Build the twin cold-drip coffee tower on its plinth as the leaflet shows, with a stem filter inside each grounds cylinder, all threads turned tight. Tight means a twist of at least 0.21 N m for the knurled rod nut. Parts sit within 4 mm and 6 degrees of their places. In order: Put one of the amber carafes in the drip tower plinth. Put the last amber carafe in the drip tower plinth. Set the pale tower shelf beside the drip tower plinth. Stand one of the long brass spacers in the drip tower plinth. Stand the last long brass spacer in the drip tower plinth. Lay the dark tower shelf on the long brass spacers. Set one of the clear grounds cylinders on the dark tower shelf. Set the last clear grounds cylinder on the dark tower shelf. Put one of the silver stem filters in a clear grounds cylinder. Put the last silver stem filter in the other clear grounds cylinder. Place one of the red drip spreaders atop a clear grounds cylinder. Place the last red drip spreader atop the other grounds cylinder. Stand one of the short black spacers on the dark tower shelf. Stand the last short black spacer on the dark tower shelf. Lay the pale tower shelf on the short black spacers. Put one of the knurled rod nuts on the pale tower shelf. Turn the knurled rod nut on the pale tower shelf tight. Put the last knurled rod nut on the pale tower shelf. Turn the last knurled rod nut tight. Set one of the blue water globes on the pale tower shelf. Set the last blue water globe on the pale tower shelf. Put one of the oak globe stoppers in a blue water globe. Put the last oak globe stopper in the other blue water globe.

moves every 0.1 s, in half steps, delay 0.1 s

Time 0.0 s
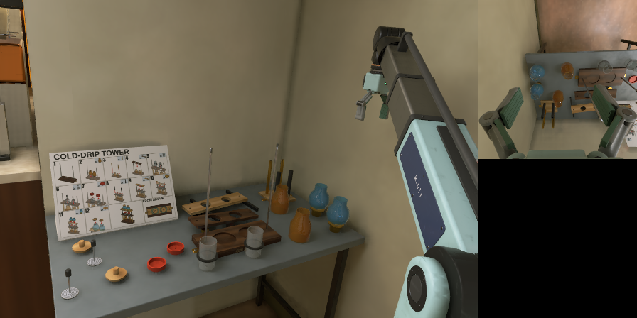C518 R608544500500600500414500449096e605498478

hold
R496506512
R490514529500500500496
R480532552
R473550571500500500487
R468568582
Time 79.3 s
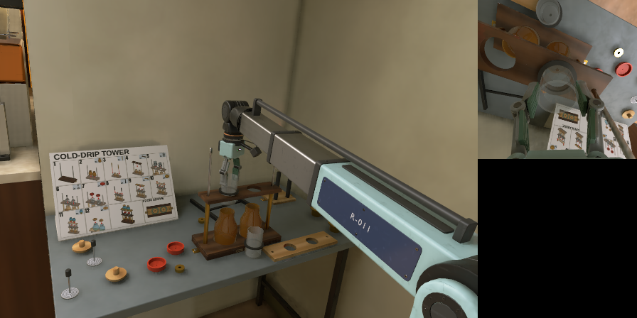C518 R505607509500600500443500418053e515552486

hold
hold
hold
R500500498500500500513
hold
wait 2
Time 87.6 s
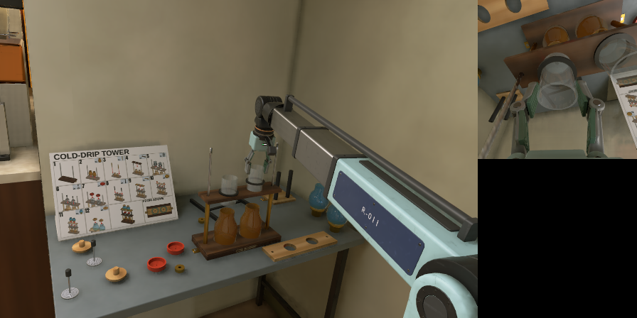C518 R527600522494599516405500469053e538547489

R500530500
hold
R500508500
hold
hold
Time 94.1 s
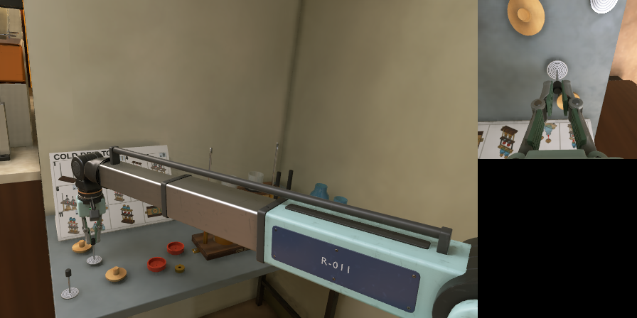C518 R406645469500600500414500449012e426585454

R579426516
R595422516
R605420515
R609420516
R609420514500502500500
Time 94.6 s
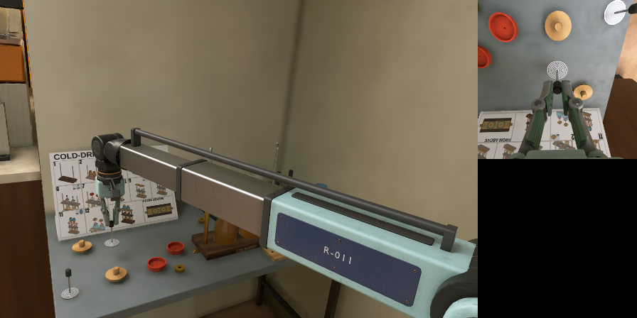C518 R424628472500600500414500449012e445569456

R609418514
R607418512
R607416512500504498500
R608416510
R607416512500504498500
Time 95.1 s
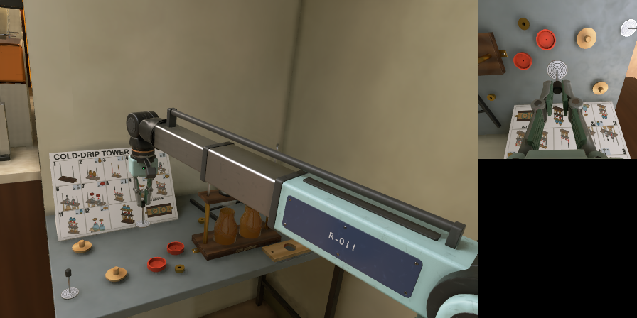C518 R444612475500600500413500450012e462557457

R607416512500504500500
R607418514500504500500
R607418516500504500500
R606418520500504500500
R607420526
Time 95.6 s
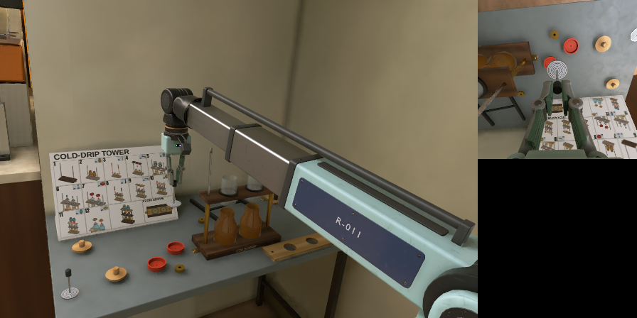C518 R467594478499600500412500453012e483541459

R606422534500504498500
R604430546500504498500
R602440559500504498500
R596458579
R588476592500504500500
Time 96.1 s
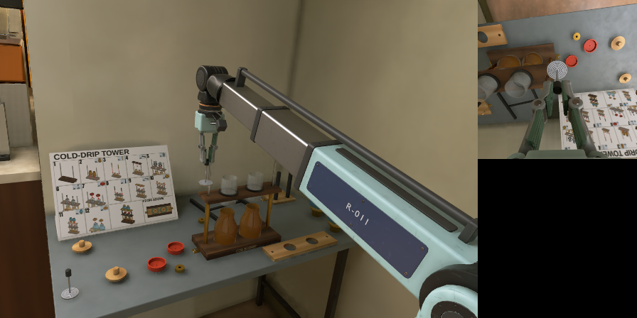C518 R491578487500600500410500456012e506526468

R570500599
R553516595
R535528578
R522530560
R511522536
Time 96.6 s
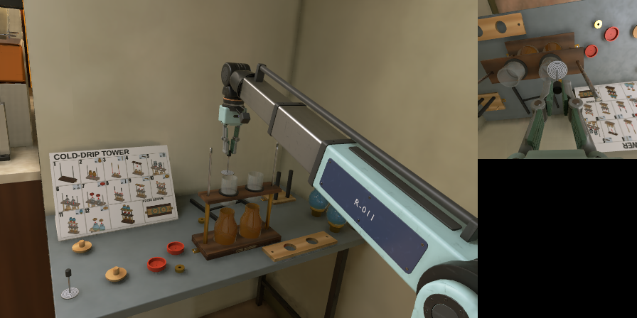C518 R504579506500600500410499457012e515528485

R506512517
hold
hold
hold
R500512500
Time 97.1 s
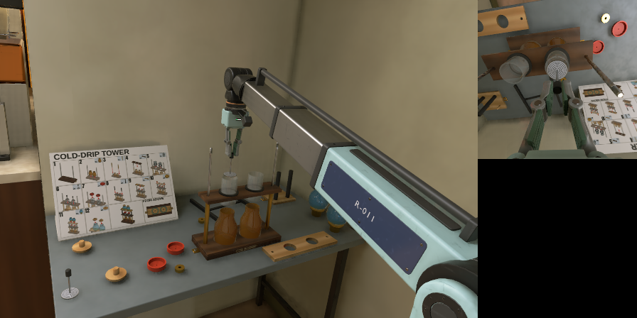C518 R505581509500600500410500457012e515530487

R500524498
R500544498
R500558498
R500576500
R500588500
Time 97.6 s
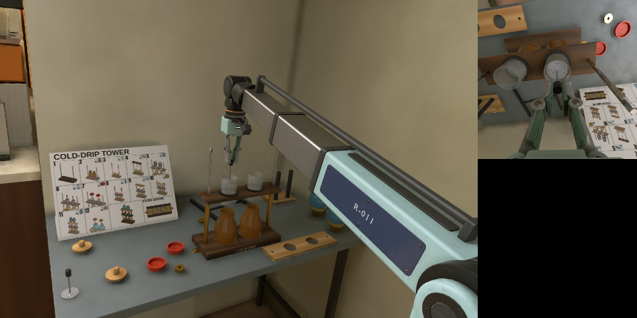C518 R505589509500600500410500457012e515535486

R500584500
R500572500
R500552500
R500538500
R500522500
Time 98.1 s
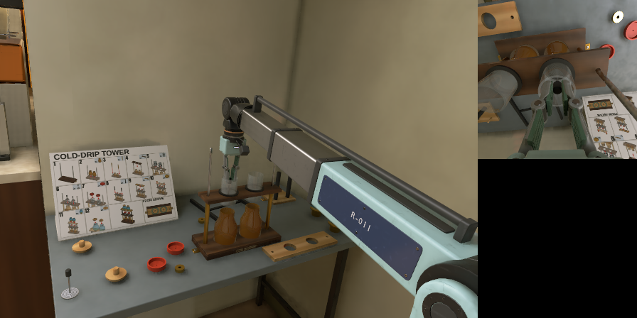C518 R505605509500600500410500457012e516550486

hold
hold
hold
R500500500500500500510
R500500500500500500503
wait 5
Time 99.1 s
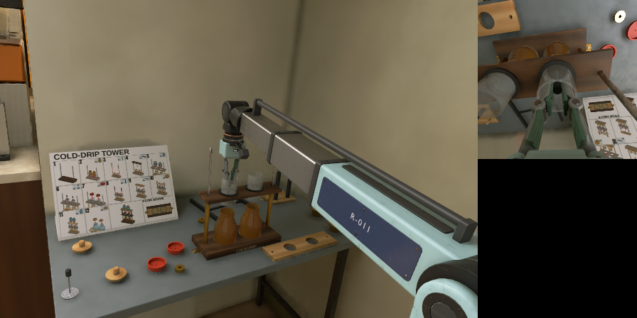C518 R505606509500600500410500457014e516551486

hold
hold
R500490500
R500478500
R500466500
R500460500
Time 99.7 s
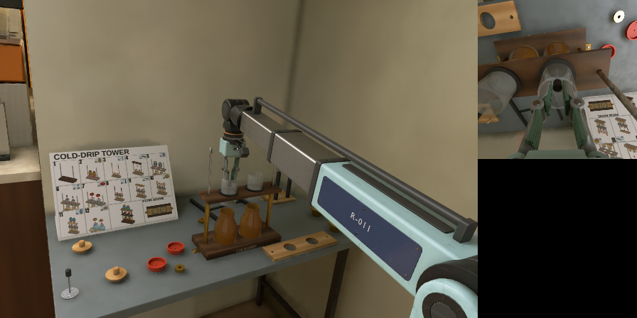C518 R505603509500600500410500457015e516549486

R500470500
hold
hold
hold
R498486486
R496472469500500500504
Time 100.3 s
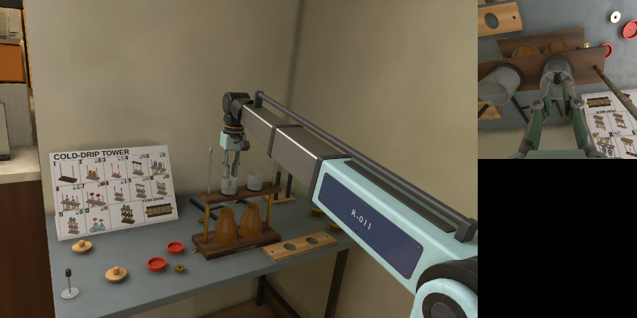C518 R505599509500600500410500457015e516545486

R488464444
R477466424500500500512
R457474407
R438484398498502500507
R417496401
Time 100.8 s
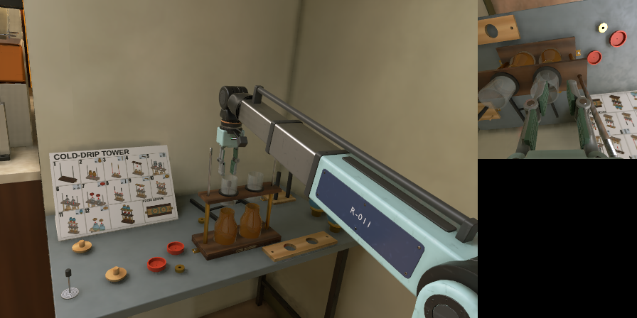C518 R501593497500600500410500457027e513540475

R404508409500502500505
R395520418
R390530425
R387536433
R386542437
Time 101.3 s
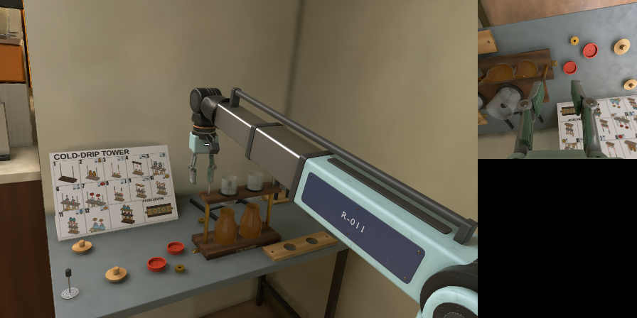C518 R479596477500600500409500458040e492544456

R388546439
R387548441
R387552443
R389554443498502500500
R389554441
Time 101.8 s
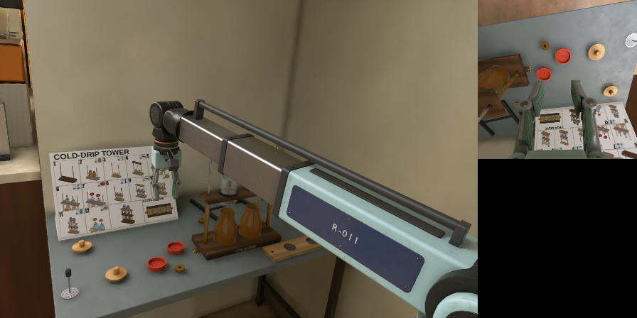C518 R458605465500600500409500458040e475550447

R391556442
R392558440
R394560440
R394562440500502502500
R396562438
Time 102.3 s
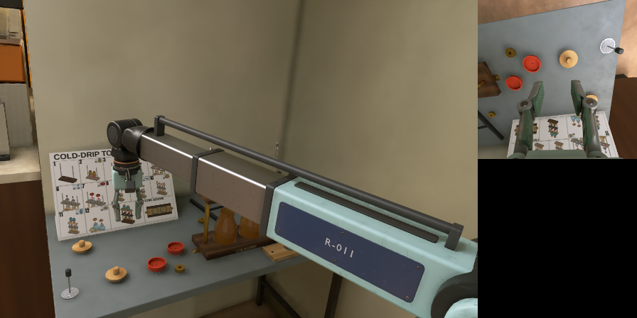C518 R435617453501600500409501459040e454561438

R396564438
R400564437
R408562440
R419558446
R436552454
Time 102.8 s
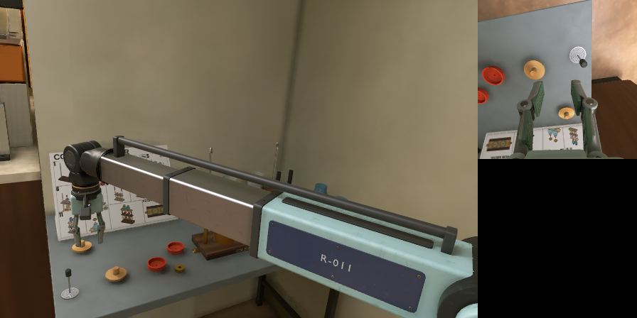C518 R412631439500600500408500460040e432574425

R453544465
R473528480
R487514490
hold
hold
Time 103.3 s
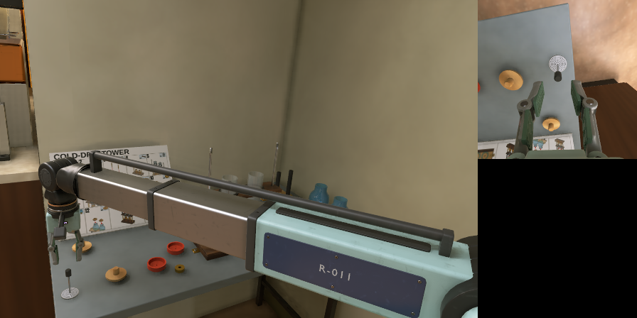C518 R404638434500600500408500460040e426580422

hold
R500520502
R500540502
R500550502
R500546500
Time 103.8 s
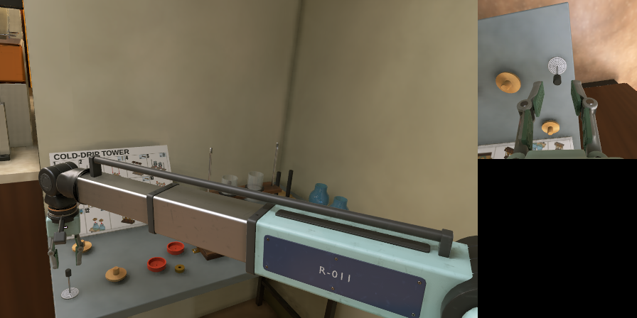C518 R404642434500600500408500460040e426582422

R500530500
hold
hold
R502500500500500500460
hold
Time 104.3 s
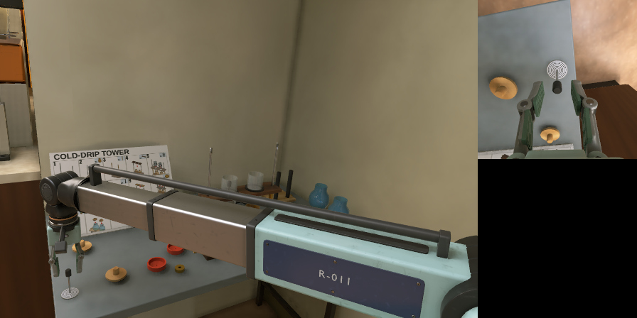C518 R404647434500600500408500460040e426587422

R500500500
hold
hold
hold
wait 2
R502478500
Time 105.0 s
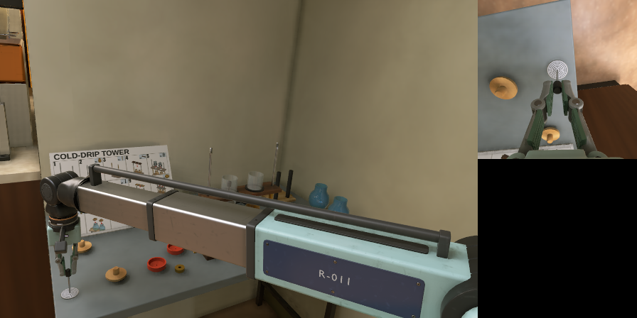C518 R404647434500600500408500460012e426587422

R507456505
R532438519
R560436533
R584434547
R601430555
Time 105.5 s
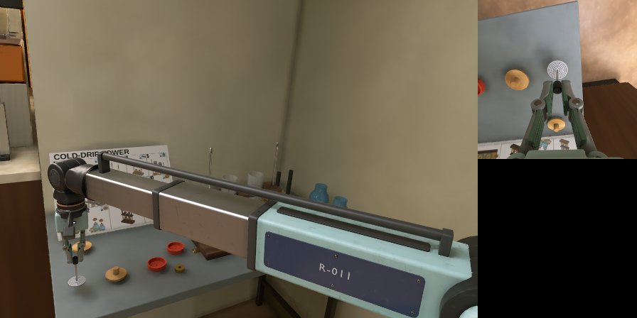C518 R412636438500600499408500460012e434578426

R607428558500502500500
R610426561
R610426561
R608424560502502498500
R608424560502504498500
